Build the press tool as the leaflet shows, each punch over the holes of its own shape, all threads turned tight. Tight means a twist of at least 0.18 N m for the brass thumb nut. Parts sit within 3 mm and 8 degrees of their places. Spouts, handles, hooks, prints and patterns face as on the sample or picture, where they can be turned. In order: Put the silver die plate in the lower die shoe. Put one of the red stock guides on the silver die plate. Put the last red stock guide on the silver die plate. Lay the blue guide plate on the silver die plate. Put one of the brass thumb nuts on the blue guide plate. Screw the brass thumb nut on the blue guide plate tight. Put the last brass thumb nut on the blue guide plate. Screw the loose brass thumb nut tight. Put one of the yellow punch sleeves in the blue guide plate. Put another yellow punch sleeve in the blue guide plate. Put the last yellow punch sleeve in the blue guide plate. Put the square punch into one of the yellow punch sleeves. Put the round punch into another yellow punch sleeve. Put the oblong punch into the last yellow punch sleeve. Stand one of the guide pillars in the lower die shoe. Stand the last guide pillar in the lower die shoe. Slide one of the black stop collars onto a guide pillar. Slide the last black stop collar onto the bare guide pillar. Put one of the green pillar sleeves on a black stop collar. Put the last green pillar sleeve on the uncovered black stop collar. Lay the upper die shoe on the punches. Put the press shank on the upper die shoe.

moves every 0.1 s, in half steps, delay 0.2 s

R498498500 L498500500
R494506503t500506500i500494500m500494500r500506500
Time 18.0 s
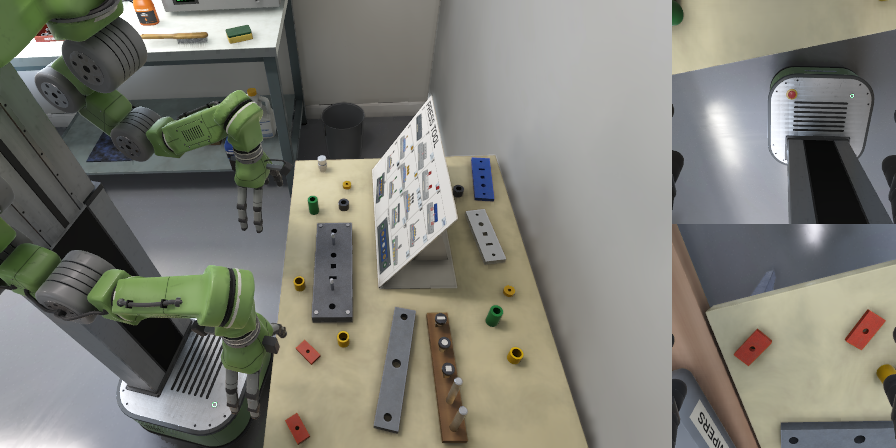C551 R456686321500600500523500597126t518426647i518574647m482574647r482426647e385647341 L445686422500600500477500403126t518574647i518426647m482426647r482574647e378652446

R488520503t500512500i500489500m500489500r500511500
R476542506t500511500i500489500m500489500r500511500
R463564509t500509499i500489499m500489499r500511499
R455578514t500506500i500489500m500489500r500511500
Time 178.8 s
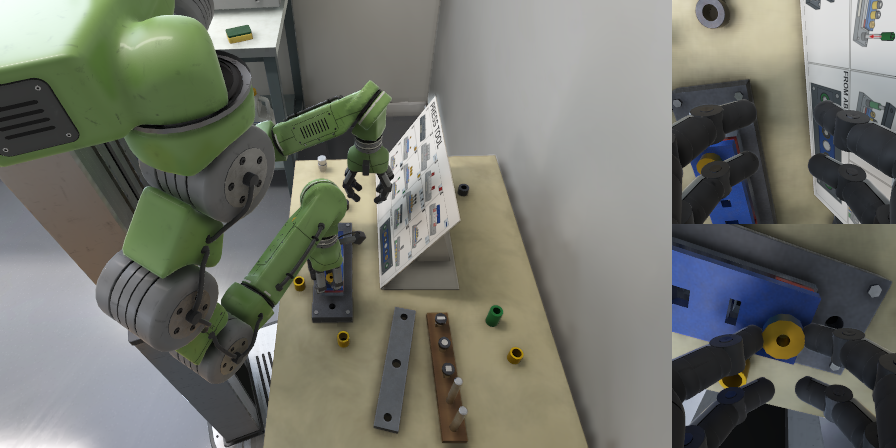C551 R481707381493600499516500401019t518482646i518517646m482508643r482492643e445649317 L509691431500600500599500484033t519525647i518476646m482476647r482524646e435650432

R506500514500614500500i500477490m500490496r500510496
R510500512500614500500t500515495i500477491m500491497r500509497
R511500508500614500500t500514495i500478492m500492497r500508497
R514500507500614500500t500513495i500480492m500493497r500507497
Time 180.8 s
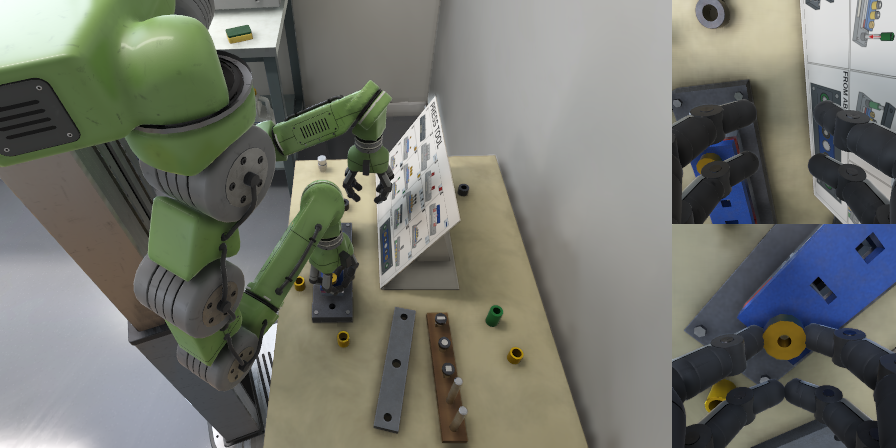C551 R488708378505600495577500564019t518483646i518518647m482507643r482493643e445657317 L509691431500600500599500484033t519525647i518476646m482476647r482524646e435650432

R496500498500516500500t500508497i499486495
hold
R498500499500500500500i499487496m500499500r500501500
Rt500506498i499490497
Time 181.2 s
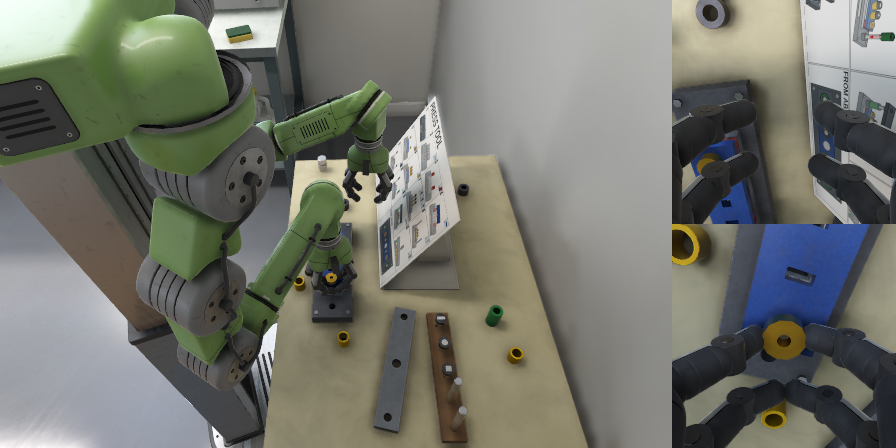C551 R487707377502600493595500530019t518483646i518518647m482507643r482493643e445657317 L509691431500600500599500484033t519525647i518476646m482476647r482524646e435650432

R498498499t500502499i500496499m500499500r500501500
Rt500499500i500501500m500501500r500499500
R498498499t500499500i500501500
R500498500500496500500t500498500i500502500m500502500r500498500
R502498501500476500500t500498500i500502500m500503500r500497500
R505498503500452500500t500495500i500505500m500509501r500491501
R508500506500424500500i500503499m500511502r500489502
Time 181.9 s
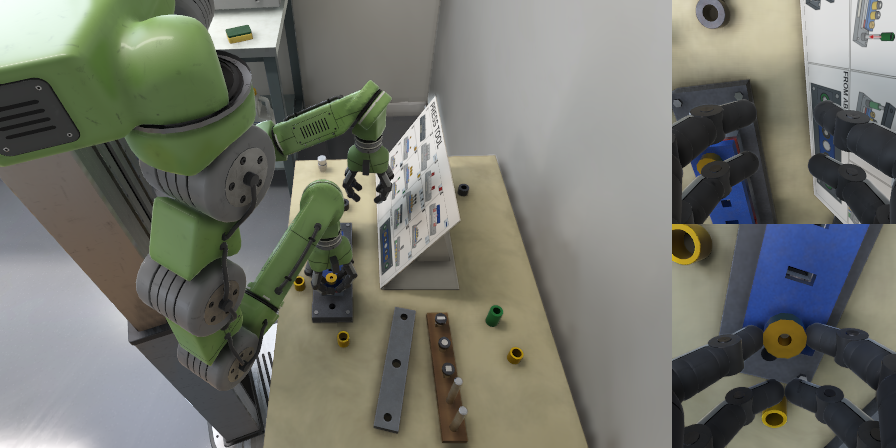C551 R487707377502600493595500531023t518481647i518520647m482508643r482492643e445657317 L509691431500600500599500484033t519525647i518476646m482476647r482524646e435650432

R509500509500402500500m500511503r500489503
R508500511500392500500m500508502r500492502
R507500513500390500500
R503500515500390500500m500503501r500497501
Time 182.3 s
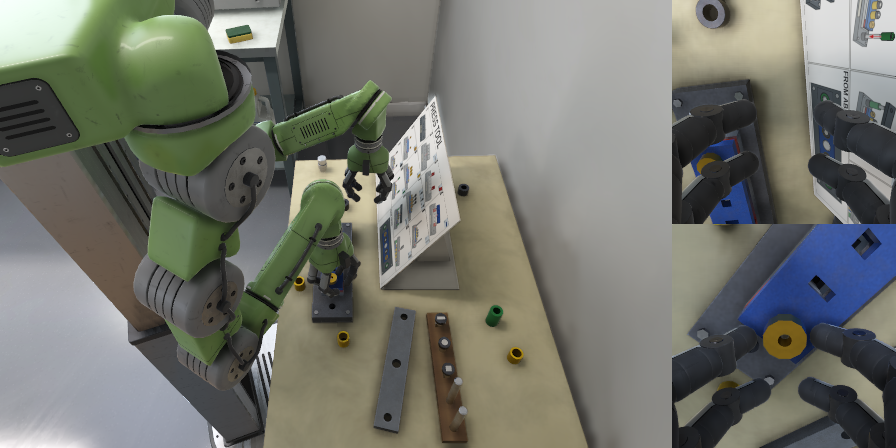C551 R489707379506600496558500582031t518476647i518524646m482520646r482480645e445657317 L509691431500600500599500484033t519525647i518476646m482476647r482524646e435650432

R501500516500392500500
R497500514500392500500
R493498514501390498500
R491498513501390498500
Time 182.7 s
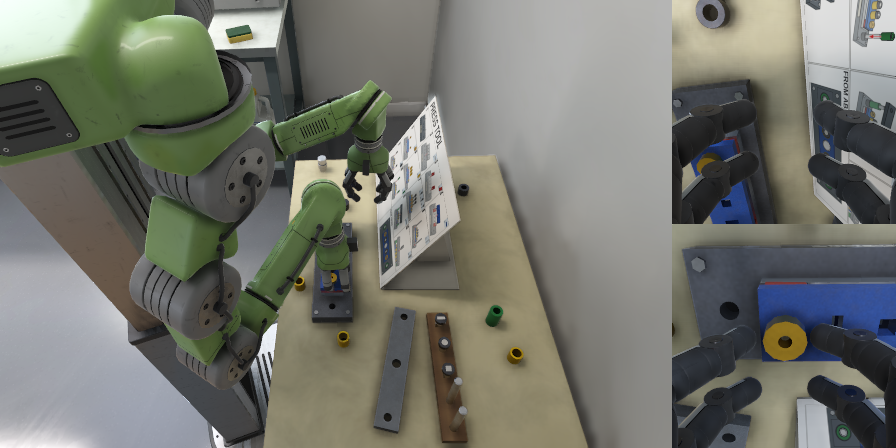C551 R490707382507600500489500599032t518476647i518524646m482523647r482477646e445656317 L509691431500600500599500484033t519525647i518476646m482476647r482524646e435650432

R490500511500392500500
R486500509500392500500
R483498507500390500500
R483500502500390500500
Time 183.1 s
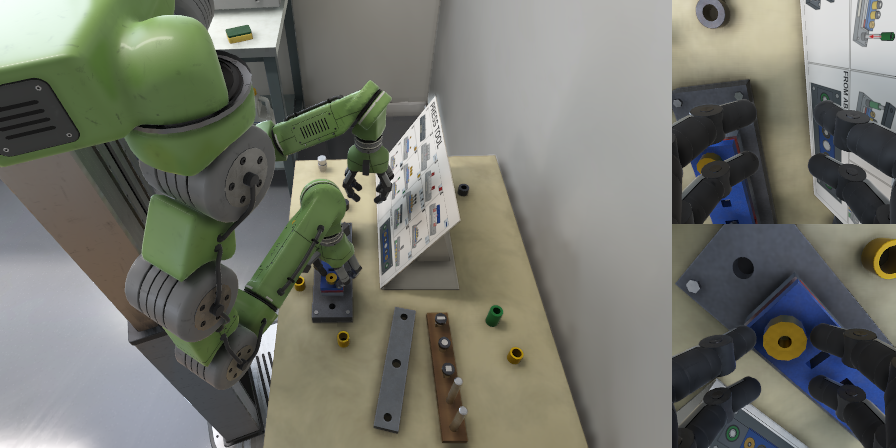C551 R488707385504600506420500560032t518476647i518524646m482523647r482476647e445655317 L509691431500600500599500484033t519525647i518476646m482476647r482524646e435650432

R484500501500390500500
R484498496500392500500
R483500493500392500500
R487500491500390500500
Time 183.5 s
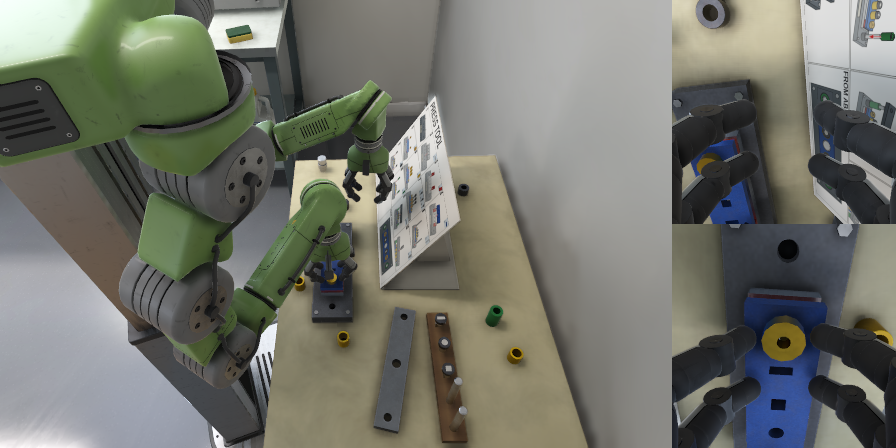C551 R485707386499600507402500481032t518476647i518524646m482523647r482476647e445654317 L509691431500600500599500484033t519525647i518476646m482476647r482524646e435650432

R489500487500390500500
R491498486500390500500
R494500486500390500500
R497500485500392500500
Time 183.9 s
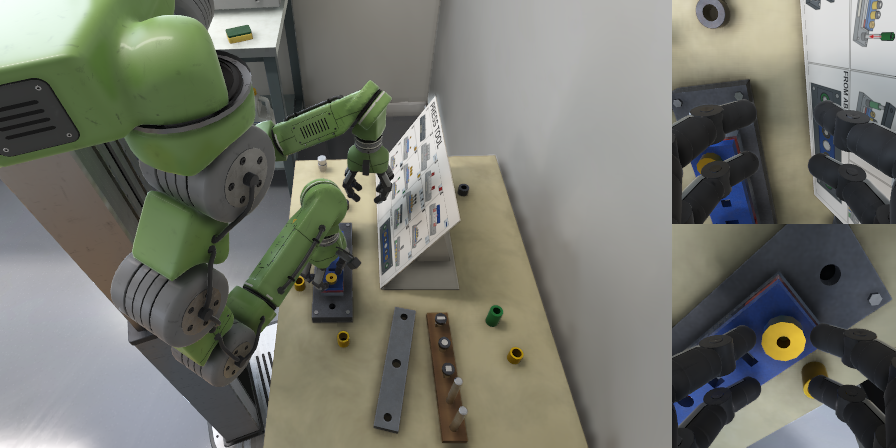C551 R482707383494600503456500410032t518476647i518524646m482523647r482476647e445651317 L509691431500600500599500484033t519525647i518476646m482476647r482524646e435650432

R498498486500394500500
R500500487500404500500
R504500488500422500500
R503500495500454500500
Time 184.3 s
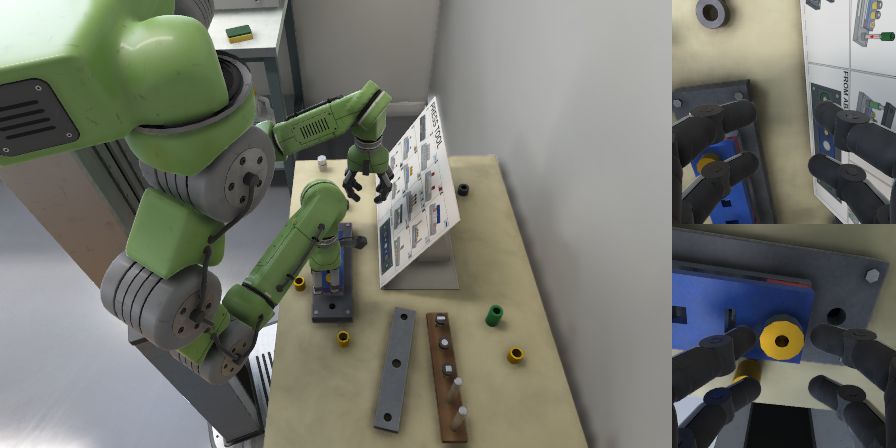C551 R481707380493600498534500406032t518476647i518524646m482523647r482476647e445649317 L509691431500600500599500484033t519525647i518476646m482476647r482524646e435650432

hold
hold
hold
hold
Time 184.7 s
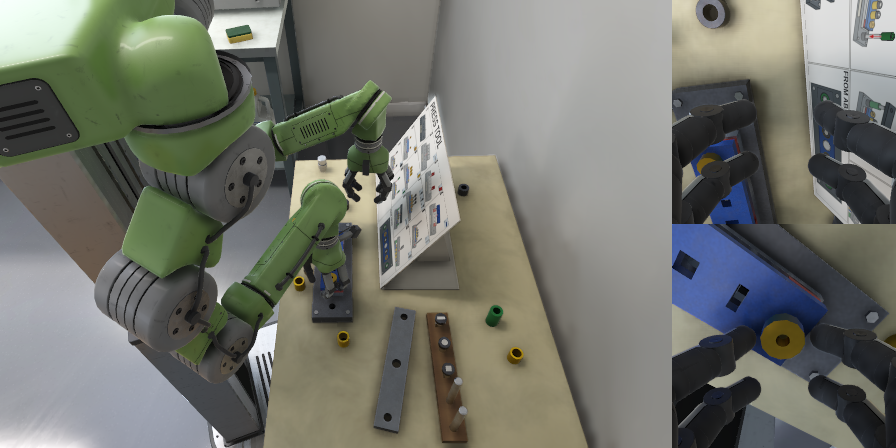C551 R482708379494600496559500419032t518476647i518524646m482523647r482476647e445648317 L509691431500600500599500484033t519525647i518476646m482476647r482524646e435650432

R497498501501508498500t500503500i500498500m500497500r500503500
R497498501501516498500t500505500i500496500m500495500r500505500
R497500501500520500500m500495500r500505500
R498500504500526500500t500505500i500496500m500495500r500505500
R496500507500548500500t501500500i500496500m500496500r500504500
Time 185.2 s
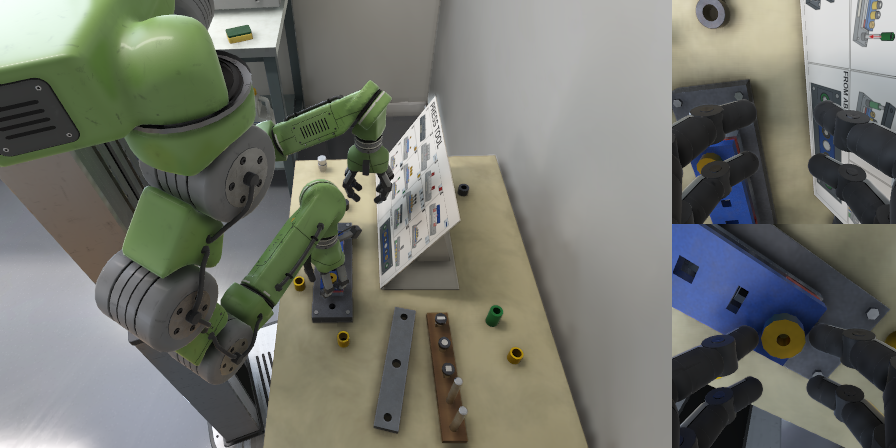C551 R482707379494600497552500415026t518480647i518522646m482520647r482479647e445648316 L509691431500600500599500484033t519525647i518476646m482476647r482524646e435650432

R495500509500572500500t500499500i500496500
R498500512500594500500t500508497i500491497m500490496r500510496
R499502515500608500500t500516494i500480492m500480491r500520491
R502500517500612500500t500522491i500473487m500474487r500526487
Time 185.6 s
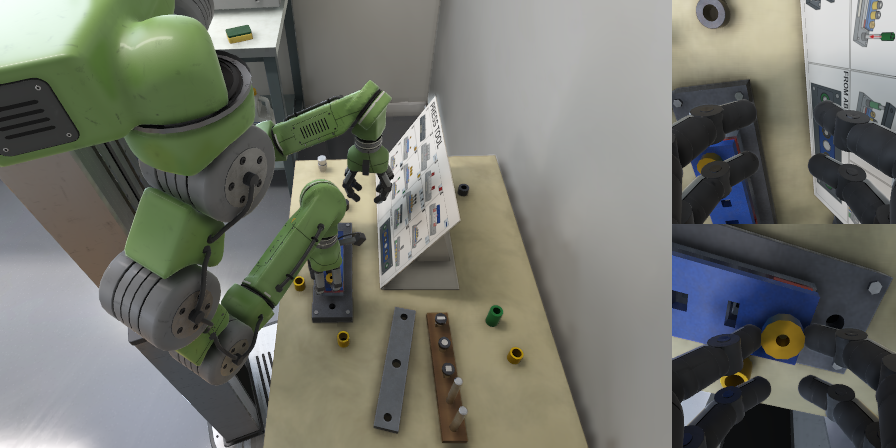C551 R481707381494600499521500402023t519480647i518519647m482516647r482484647e445649316 L509691431500600500599500484033t519525647i518476646m482476647r482524646e435650432

R506500514500614500500t500519492i500475488m500482491r500517491
R510500512500614500500t500518493i500476490m500486494r500513494
R511500508500614500500t500516494i500479491m500490495r500510495
R512500506500614500500t500514495i500481493m500492497r500508497
